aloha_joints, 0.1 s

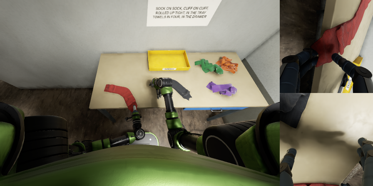R joints -8 1 103 16 -67 156, 523 -131 877, 0 0 -100, -86 -51 0, 126, tips 0 -75 145, 12 74 147, -12 74 147. L joints -70 -19 92 -93 -80 -72, 370 45 834, 75 13 -65, 64 11 76, 22, tips 0 20 146, 12 -19 147, -12 -19 147. Torso joints 688. Base. Head 0 63. Camera 95 0 1674, 45 0 -89, 0 -100 0
[-1.229, -0.340, 1.605, -1.618, -1.404, -1.261, 0.17, 0.000, 0.020, 0.146, 0.012, -0.019, 0.147, -0.012, -0.019, 0.147, -0.139, 0.015, 1.797, 0.278, -1.166, 2.717, 1.00, 0.000, -0.075, 0.145, 0.012, 0.074, 0.147, -0.012, 0.074, 0.147, 0.688, 0.000, 0.000, 0.000, 0.000, 1.100]

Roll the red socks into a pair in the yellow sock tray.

[-1.222, -0.349, 1.636, -1.602, -1.392, -1.288, 0.19, 0.000, 0.021, 0.146, 0.012, -0.020, 0.147, -0.012, -0.020, 0.147, -0.139, 0.015, 1.797, 0.278, -1.166, 2.717, 1.00, 0.000, -0.075, 0.146, 0.012, 0.074, 0.147, -0.012, 0.074, 0.146, 0.688, 0.000, 0.000, 0.000, 0.001, 1.099]
